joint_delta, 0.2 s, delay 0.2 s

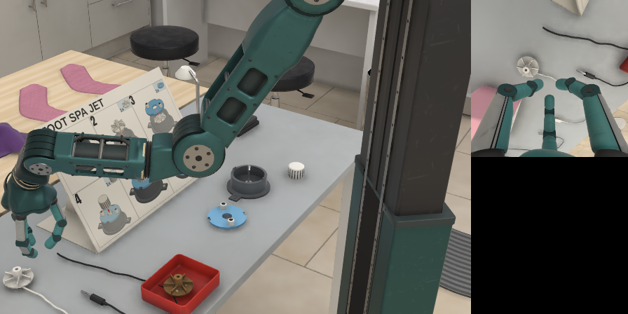R joints 4 25 71 -29 -68 -132, 569 -86 113, 0 0 -100, -67 74 0, 25, tips 0 -21 153, 18 11 153, -18 10 153. Torso joints 811. Base. Camera 347 983 899, -13 -86 -50, -99 14 2

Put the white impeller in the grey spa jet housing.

R500491519502493496501t500500500i500500500m500500500 B541500500
